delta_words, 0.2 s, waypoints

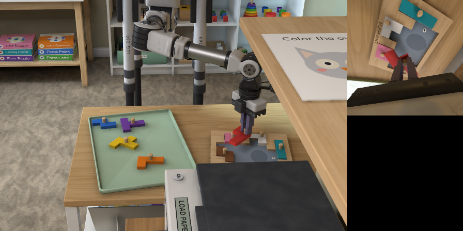R 240 804 1314, 1 100 0, 55 0 -83, 12. Base. Camera 903, 0 50 87, 100 -1 0

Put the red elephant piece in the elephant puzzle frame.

R right 43 near 5 tipnear 1 ccw 19 close 12 B500500500
